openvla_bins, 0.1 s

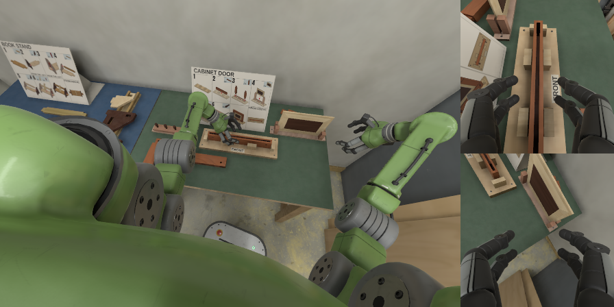R 471 -66 698, -20 -1 98, 61 -78 12, 72, tips 18 -44 147, 18 44 146, -18 44 146, -18 -44 146. L 26 -90 877, 63 46 63, -16 87 -47, 64, tips 19 40 146, 18 -39 146, -18 -39 147, -18 39 146. Base. Head 22 62. Camera 813, 0 -47 -88

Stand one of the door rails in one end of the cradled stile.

128 128 128 128 128 128 146 128 128 128 128 128 128 128 128 128 128 128 128 124 121 115 122 128 128 145 128 128 128 128 128 128 128 128 128 128 128 128 128 128 128 128 128
